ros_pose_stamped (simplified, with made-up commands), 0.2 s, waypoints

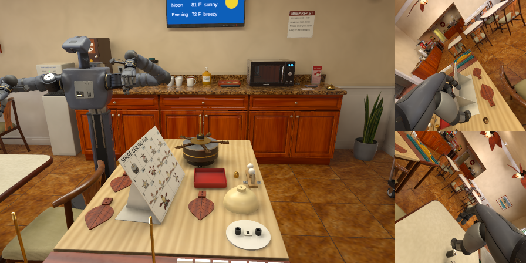R 484 -346 1066, 30 -19 -94, 95 10 28, 42, tips 15 18 124, 24 75 125, 6 75 125, -10 40 66, -21 39 60. L 515 372 1179, 18 0 -98, -98 -1 -18, 37, tips 15 -11 124, 15 -82 125, 7 -43 74, -10 -40 66, -22 -39 60. Base. Camera 1966 703 1437, -95 3 -32, 3 100 -1
right_pose: {position: {x: 0.4843, y: -0.3465, z: 1.0656}, orientation: {x: 0.669, y: 0.722, z: 0.033, w: 0.174}}
right_gripper: {position: 0.0419}
right_thumb: {thumb_x: 0.0153, thumb_y: 0.0183, thumb_z: 0.1243}
right_index: {index_x: 0.0237, index_y: 0.0751, index_z: 0.1254}
right_middle: {middle_x: 0.0063, middle_y: 0.0752, middle_z: 0.1251}
right_ring: {ring_x: -0.0097, ring_y: 0.0400, ring_z: 0.0664}
right_little: {little_x: -0.0208, little_y: 0.0391, little_z: 0.0595}
left_pose: {position: {x: 0.5147, y: 0.3715, z: 1.1789}, orientation: {x: -0.706, y: 0.702, z: -0.063, w: 0.064}}
left_gripper: {position: 0.0371}
left_thumb: {thumb_x: 0.0147, thumb_y: -0.0108, thumb_z: 0.1243}
left_index: {index_x: 0.0146, index_y: -0.0825, index_z: 0.1250}
left_middle: {middle_x: 0.0066, middle_y: -0.0435, middle_z: 0.0737}
left_ring: {ring_x: -0.0096, ring_y: -0.0404, ring_z: 0.0658}
left_little: {little_x: -0.0215, little_y: -0.0390, little_z: 0.0596}
base: {forward: 0.0000, left: 0.0000, turn_left: 0.000}

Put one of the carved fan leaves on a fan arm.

right_pose: {position: {x: 0.4886, y: -0.3459, z: 1.0636}, orientation: {x: 0.669, y: 0.722, z: 0.031, w: 0.171}}
right_gripper: {position: 0.0412}
right_thumb: {thumb_x: 0.0153, thumb_y: 0.0189, thumb_z: 0.1250}
right_index: {index_x: 0.0237, index_y: 0.0747, index_z: 0.1259}
right_middle: {middle_x: 0.0070, middle_y: 0.0747, middle_z: 0.1250}
right_ring: {ring_x: -0.0098, ring_y: 0.0400, ring_z: 0.0666}
right_little: {little_x: -0.0206, little_y: 0.0391, little_z: 0.0595}
left_pose: {position: {x: 0.5190, y: 0.3727, z: 1.1768}, orientation: {x: -0.702, y: 0.707, z: -0.060, w: 0.060}}
left_gripper: {position: 0.0366}
left_thumb: {thumb_x: 0.0148, thumb_y: -0.0105, thumb_z: 0.1243}
left_index: {index_x: 0.0146, index_y: -0.0826, index_z: 0.1251}
left_middle: {middle_x: 0.0066, middle_y: -0.0435, middle_z: 0.0738}
left_ring: {ring_x: -0.0096, ring_y: -0.0404, ring_z: 0.0659}
left_little: {little_x: -0.0214, little_y: -0.0390, little_z: 0.0596}
base: {forward: 0.0305, left: 0.0002, turn_left: 0.010}
